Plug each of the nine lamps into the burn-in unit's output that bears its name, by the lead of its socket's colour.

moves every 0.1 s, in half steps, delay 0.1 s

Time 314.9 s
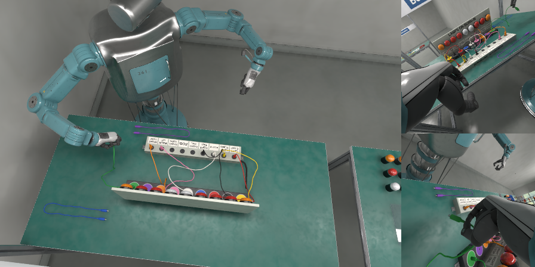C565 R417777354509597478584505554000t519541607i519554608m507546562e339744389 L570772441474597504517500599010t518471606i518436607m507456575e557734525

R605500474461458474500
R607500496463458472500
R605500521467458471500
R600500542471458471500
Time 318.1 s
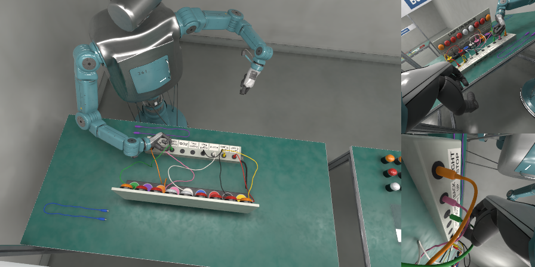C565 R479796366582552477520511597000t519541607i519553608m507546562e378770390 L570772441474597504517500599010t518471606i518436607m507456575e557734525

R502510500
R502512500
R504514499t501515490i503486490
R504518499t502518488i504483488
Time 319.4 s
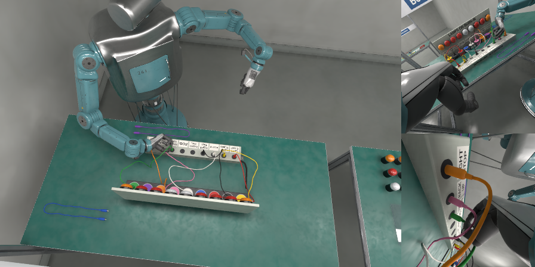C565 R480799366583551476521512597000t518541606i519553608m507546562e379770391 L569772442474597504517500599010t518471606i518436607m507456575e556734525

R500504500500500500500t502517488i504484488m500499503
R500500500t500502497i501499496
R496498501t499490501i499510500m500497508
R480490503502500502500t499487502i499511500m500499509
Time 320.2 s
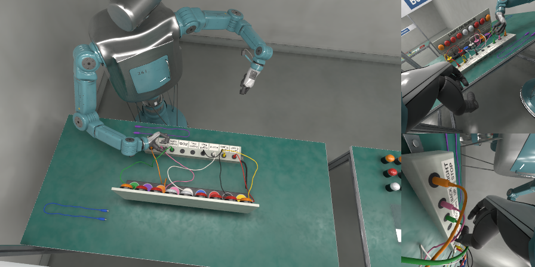C565 R476791364573566480520507598010t517529606i518565608m507543574e379766384 L569772442474597504517500599010t518471606i518436607m507456575e556734526

R462432525519502529500
R459442531513500516500
R479452518507500505500
R495474505
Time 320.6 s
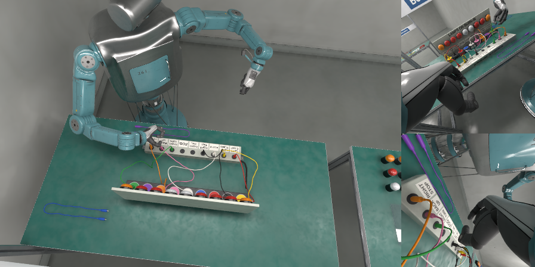C565 R469778369563577486521501598009t517530606i518565608m507543574e377761379 L569772442474597504517500599010t518471606i518436607m507456575e556734525

R500490500502498500500
hold
hold
hold
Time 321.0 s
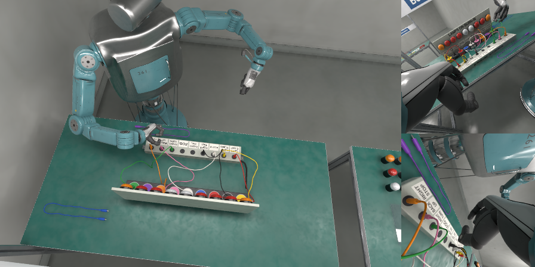C565 R469777369563577487520500598009t517530606i518565608m507543574e377760378 L570772442474597504517500599010t518471606i518436607m507456575e557734525

hold
hold
hold
R502502502
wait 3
R482502489500506502500
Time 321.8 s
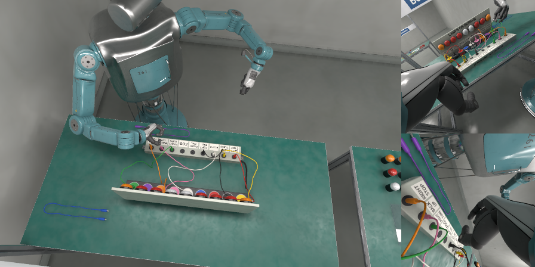C565 R470777369563577487520500598009t517530606i518565608m507543574e377761378 L570772442474597504517500599010t518471606i518436607m507456575e557734525

R459506476501514506500
R435510462504528510500
R419512453507542515500
R412514448509550517500
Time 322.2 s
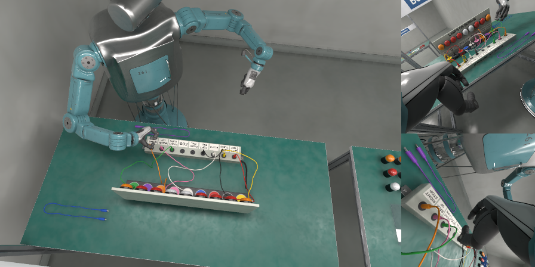C565 R457779362554581478539500592009t517530606i518565608m507543574e366758380 L570772441474597504517500599010t518471606i518436607m507456575e556734525

R412514446509554517500e425480527
R412514448511558516500
R414514450513560516500
R416514449515560514500
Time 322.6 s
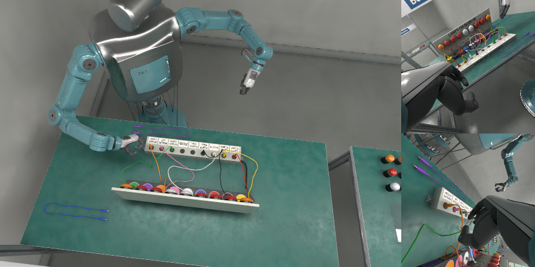C565 R438782350532589467572500569009t517530606i518565608m507543574e350753386 L570772442474597504517500599010t518471606i518436607m507456575e556734525

R418514449514560512500
R419514451516560509500
R419512453515560508500
R419512453515560506500e467486530
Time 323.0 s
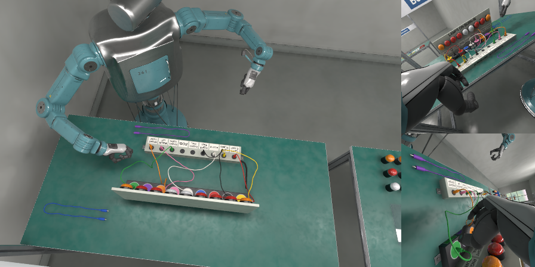C565 R420785340511594468595500532009t517530606i518565608m507543574e340747392 L570772442474597504517500599010t518471606i518436607m507456575e556734525

R421514453515562504500
R421514453514562502500
R421512453512562500500
R419512453512562500500
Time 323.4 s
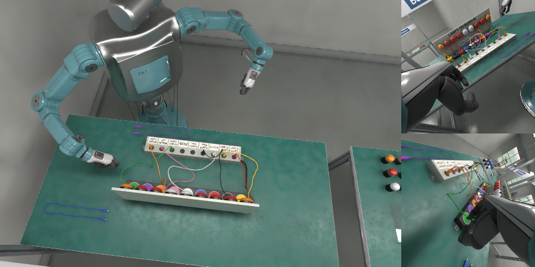C565 R403788330498597476599500488009t517530606i518565608m507543574e335746397 L570772441474597504517500599010t518471606i518436607m507456575e556734525

R419514455512564498500
R419514453510564496500
R419516453508562497500
R419516453508562497500
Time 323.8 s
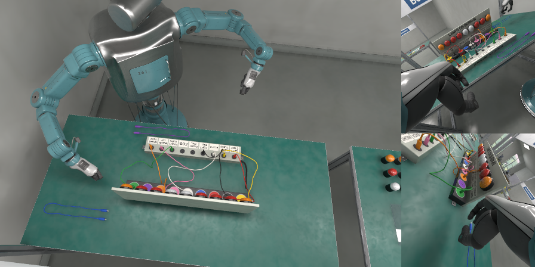C565 R385791321491599486584500445009t517530606i518565608m507543574e334747401 L570772442474597504517500599010t518471606i518436607m507456575e557734525

R419516453505562495500
R417516451503562495500
R415518452504562497500
R413520452502562498500e521520490
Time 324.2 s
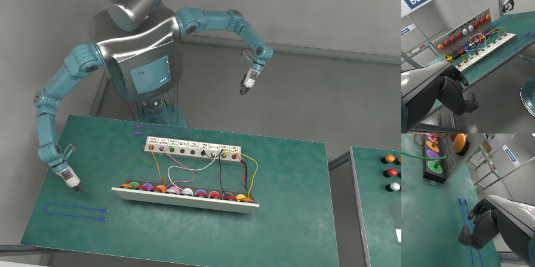C565 R368795311491599495551500414009t517530606i518565608m507543574e336750401 L570772442474597504517500599010t518471606i518436607m507456575e557734525

R412524450502560498500
R410528448500560498500
R410530448500558500500
R417536453500550500500
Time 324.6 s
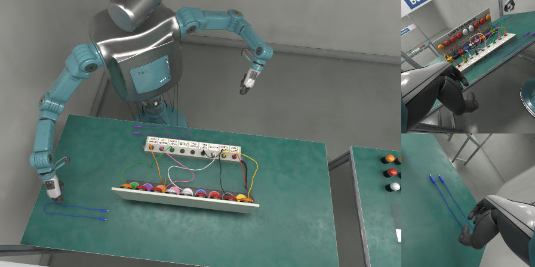C565 R349800301492600500510500401009t517530606i518565608m507543574e341753397 L570772442474597504517500599010t518471606i518436607m507456575e557734525

R430538457500542500500
R452536470498526502500
R475530482498512502500
R488520492
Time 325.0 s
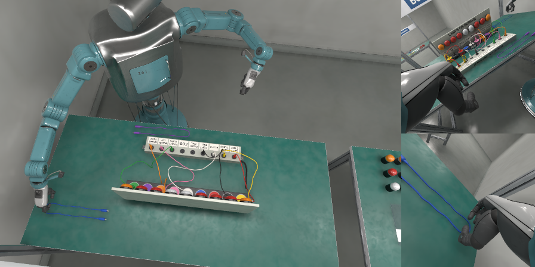C565 R338807295492600501489500401009t517530606i518565608m507543574e346753390 L570772441474597504517500599010t518471606i518436607m507456575e557734525

R495512497
hold
hold
hold
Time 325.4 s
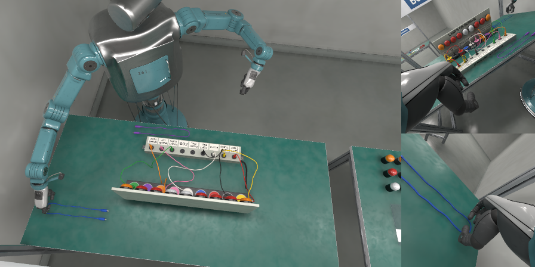C565 R337809294491600501489500401009t517530606i518565608m507543574e347753389 L570772442474597504517500599010t518471606i518436607m507456575e557734525

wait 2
R500524500
R502546500
R502548500
R502534500
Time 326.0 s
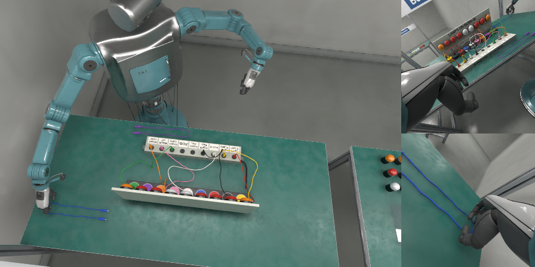C565 R337815294492600501489500401009t517530606i518565608m507543574e350755388 L570772442474597504517500599010t518471606i518436607m507456575e557734525

R500524500
R500520500
R500518500
R500514500
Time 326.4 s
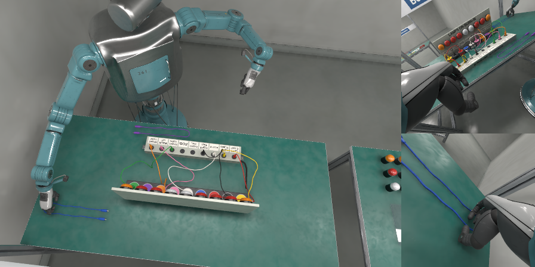C565 R337820294491600501489500401009t517530606i518565608m507543574e352755387 L570772442474597504517500599010t518471606i518436607m507456575e557734525

R500508500
Ri500500501
hold
hold
Rt500505500i500496501
